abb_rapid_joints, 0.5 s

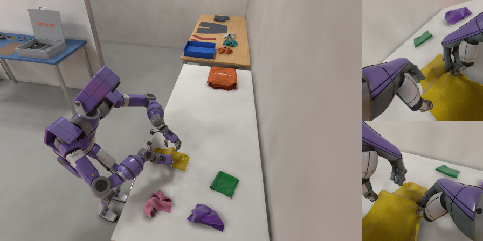R joints 90 25 -78 101 -147 55 -103, 540 84 830, -2 42 -91, 98 20 7, 0, tips 19 41 123, 23 56 126, 5 54 125, -13 48 122. L joints 82 54 -58 120 39 -78 56, 526 180 863, 1 0 -100, -100 5 -1, 56, tips 15 -11 124, 21 -82 125, 4 -82 125, -13 -83 121. Torso joints 371. Base. Camera 897 -719 1956, -24 71 -66, 94 34 2
T_ROB_R: MoveAbsJ [90.2,25.2,-78.1,101.4,-146.8,55.4,-102.7], vmax, fine, tool0;
T_ROB_R: g_MoveTo 0.0;
T_ROB_R: Set_thumb [18.8,41.0,123.0];
T_ROB_R: Set_index [22.7,55.8,126.2];
T_ROB_R: Set_middle [5.1,54.3,125.2];
T_ROB_R: Set_ring [-12.8,48.2,121.6];
T_ROB_L: MoveAbsJ [81.7,53.5,-57.9,119.8,39.5,-77.9,55.6], vmax, fine, tool0;
T_ROB_L: g_MoveTo 55.6;
T_ROB_L: Set_thumb [14.9,-11.4,124.2];
T_ROB_L: Set_index [21.0,-82.0,125.0];
T_ROB_L: Set_middle [4.2,-81.9,125.2];
T_ROB_L: Set_ring [-12.6,-82.6,121.3];
Set_torso [371.5];
Set_base [0.0,0.0,0.0];

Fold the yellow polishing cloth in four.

T_ROB_R: MoveAbsJ [90.3,25.2,-78.1,101.4,-146.8,55.5,-102.6], vmax, fine, tool0;
T_ROB_R: Set_thumb [19.7,71.9,105.9];
T_ROB_R: Set_index [19.0,33.4,115.8];
T_ROB_R: Set_middle [4.7,43.7,120.0];
T_ROB_L: MoveAbsJ [79.5,52.8,-58.1,118.4,37.4,-75.9,57.6], vmax, fine, tool0;
T_ROB_L: g_MoveTo 47.0;
T_ROB_L: Set_thumb [15.0,-19.3,124.2];
T_ROB_L: Set_index [21.0,-77.5,125.1];
T_ROB_L: Set_middle [4.2,-79.9,125.2];
T_ROB_L: Set_ring [-12.6,-79.6,121.3];
